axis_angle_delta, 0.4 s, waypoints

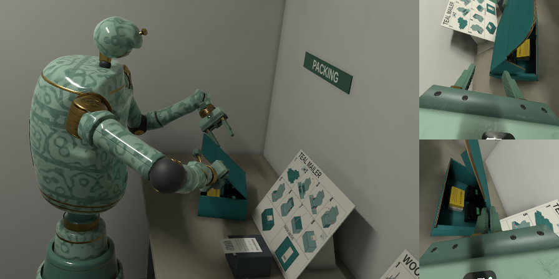R 489 2 156, 48 80 -35, 62 -3 78, 6. L 494 270 201, 51 -68 -52, -69 4 -72, 60. Base. Camera 359 -1589 869, 4 94 -34, 100 -1 10

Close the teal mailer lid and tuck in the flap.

right position: 0.1 0.0 -0.2; rotation: -0.27 0.70 -0.67 0.2; gripper: 0.8
left position: 0.5 -1.0 5.0; rotation: 0.66 0.35 0.67 17.1
base: 0.0 0.0 0.0
